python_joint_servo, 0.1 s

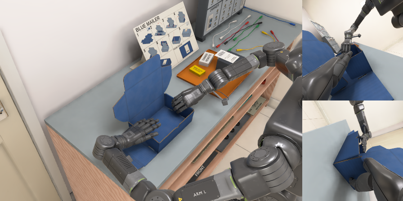R joints 74 48 -90 113 51 -25 -12, 485 -53 27, 53 16 -83, 7 97 23, 5, tips 15 48 122, 21 66 123, 4 69 123, -13 72 122, -27 75 109. L joints 51 38 -39 64 117 -91 -81, 486 199 16, -15 -46 -88, 5 88 -47, 29, tips 54 -105 75, 27 -143 97, 4 -154 102, -18 -145 97, -40 -123 85. Torso joints 251. Base. Camera 28 738 952, 45 -56 -69, -78 -63 0
right.servo_j([1.289, 0.840, -1.578, 1.974, 0.882, -0.430, -0.212])
right.gripper.move(0.005)
right.move_thumb(0.015, 0.048, 0.122)
right.move_index(0.021, 0.066, 0.123)
right.move_middle(0.004, 0.069, 0.123)
right.move_ring(-0.013, 0.072, 0.122)
right.move_little(-0.027, 0.075, 0.109)
left.servo_j([0.889, 0.667, -0.674, 1.122, 2.047, -1.581, -1.415])
left.gripper.move(0.029)
left.move_thumb(0.054, -0.105, 0.075)
left.move_index(0.027, -0.143, 0.097)
left.move_middle(0.004, -0.154, 0.102)
left.move_ring(-0.018, -0.145, 0.097)
left.move_little(-0.040, -0.123, 0.085)
torso.move(0.251)
base.move(0.000, 0.000, 0.000)

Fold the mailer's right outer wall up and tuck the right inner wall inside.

right.servo_j([1.249, 0.839, -1.586, 1.947, 0.852, -0.373, -0.231])
right.gripper.move(0.000)
right.move_thumb(0.020, 0.074, 0.106)
right.move_index(0.020, 0.059, 0.122)
right.move_middle(0.004, 0.067, 0.123)
right.move_ring(-0.013, 0.070, 0.121)
right.move_little(-0.027, 0.072, 0.109)
left.servo_j([0.887, 0.665, -0.674, 1.119, 2.046, -1.577, -1.418])
left.move_thumb(0.052, -0.105, 0.076)
